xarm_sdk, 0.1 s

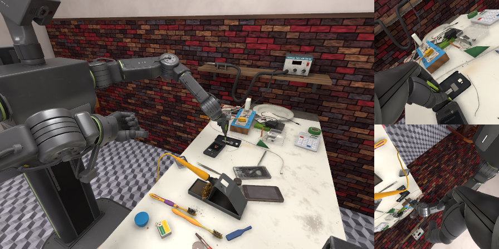R 486 -5 317, 60 76 -24, -79 54 -29, 16, tips 14 20 91, 14 59 92, 5 37 62, -8 34 56, -18 33 50. L 566 476 83, 16 5 -99, -10 -99 -7, 0, tips 16 -29 104, 14 -46 106, 5 -38 53, -8 -34 48, -17 -32 45. Camera 762 -319 558, -40 78 -48, 89 46 0
right.set_servo_cartesian([485.6, -5.4, 316.8, -129.5, 68.3, -75.7])
right.set_gripper_position(164)
right.move_thumb(14.0, 19.6, 90.8)
right.move_index(14.2, 58.6, 91.7)
right.move_middle(5.4, 36.7, 62.1)
right.move_ring(-8.3, 33.8, 55.7)
right.move_little(-18.1, 33.2, 50.0)
left.set_servo_cartesian([565.6, 476.0, 83.0, -176.1, -9.1, -6.3])
left.set_gripper_position(0)
left.move_thumb(16.1, -29.0, 104.4)
left.move_index(13.8, -45.5, 105.7)
left.move_middle(5.3, -37.7, 52.9)
left.move_ring(-8.0, -34.2, 48.0)
left.move_little(-17.1, -31.5, 45.4)

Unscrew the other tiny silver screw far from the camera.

right.set_servo_cartesian([485.2, -5.8, 316.6, -129.6, 68.3, -75.8])
right.set_gripper_position(162)
right.move_thumb(14.2, 18.9, 91.2)
right.move_index(14.7, 58.9, 91.7)
right.move_middle(5.5, 36.1, 62.0)
right.move_ring(-8.4, 33.9, 55.4)
right.move_little(-17.6, 33.1, 49.9)
left.set_servo_cartesian([566.5, 478.0, 83.2, -175.7, -8.9, -39.8])
left.move_thumb(16.0, -49.3, 96.2)
left.move_index(17.6, -24.7, 95.8)
left.move_ring(-8.2, -34.4, 47.7)
left.move_little(-16.9, -32.3, 45.1)
